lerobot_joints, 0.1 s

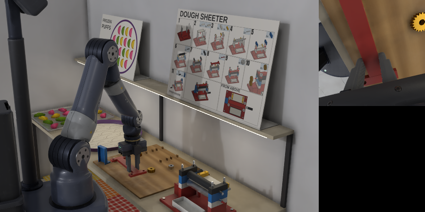R joints -33 36 109 0 35 -64, 361 196 866, 0 0 -100, 99 12 0, 27. Torso joints 514. Base. Camera -226 -1352 1669, 40 87 -31, 91 -42 0
{"j1.pos": -33.0, "j2.pos": 35.9, "j3.pos": 109.0, "j4.pos": 0.0, "j5.pos": 35.0, "j6.pos": -64.0, "grip.pos": 25, "t1.pos": 514.4, "forward.pos": 0.0, "left.pos": 0.0, "turn_left.pos": 0.0}

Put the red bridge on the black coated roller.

{"j1.pos": -26.4, "j2.pos": 29.7, "j3.pos": 108.6, "j4.pos": -0.2, "j5.pos": 41.7, "j6.pos": -70.8, "grip.pos": 16, "t1.pos": 514.4, "forward.pos": 0.0, "left.pos": 0.1, "turn_left.pos": 0.0}
